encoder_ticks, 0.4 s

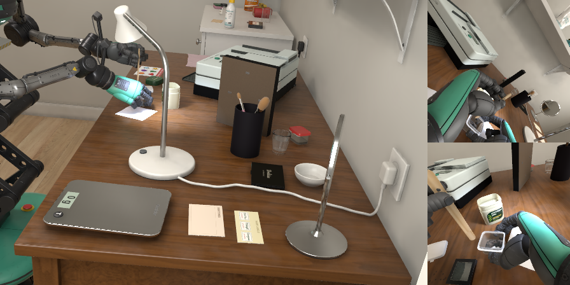R joints 27 25 -52 105 -1 -47 96, 509 47 19, 21 68 -70, 96 -28 2, 32, tips 15 21 124, 24 67 125, 6 68 125, -10 43 56, -22 42 51. L joints -6 31 -18 122 -12 -10 125, 491 90 147, 48 -87 -3, -87 -49 2, 0, tips 14 -42 124, 23 -53 125, 6 -53 125, -11 -43 56, -22 -42 51. Torso joints 220. Base. Camera 737 -1382 529, 1 91 -41, 100 3 9
2360,2333,1454,3247,2035,1511,3144,32,15,21,124,24,67,125,6,68,125,-10,43,56,-22,42,51,1974,2400,1848,3441,1910,1933,3472,0,14,-42,124,23,-53,125,6,-53,125,-11,-43,56,-22,-42,51,220,0,0,2048

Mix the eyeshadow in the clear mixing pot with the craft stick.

2361,2333,1454,3248,2034,1510,3144,17,15,41,119,23,59,123,5,59,122,-10,42,56,-21,42,51,2024,2348,1803,3394,1883,1925,3451,0,16,-58,117,21,-45,122,6,-45,121,-11,-43,56,-22,-42,51,220,0,0,2048
